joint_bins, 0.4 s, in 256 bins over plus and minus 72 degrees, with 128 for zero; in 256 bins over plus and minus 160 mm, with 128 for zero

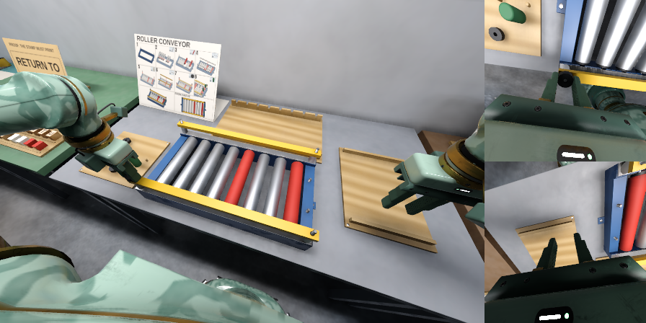R joints 142 55 -126 130 132 -90 92, 399 -243 157, 1 -1 -100, 0 100 -1, 33. L joints 79 96 -67 142 126 -108 -105, 313 370 117, 0 0 -100, -9 -100 0, 27. Torso joints 248. Base. Head 17 52. Camera 177 23 467, 59 18 -78, 30 -95 0

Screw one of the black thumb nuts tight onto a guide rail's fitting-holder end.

128 128 128 128 128 128 128 77 128 129 128 128 128 129 95 0 128 128 128 128 128 128
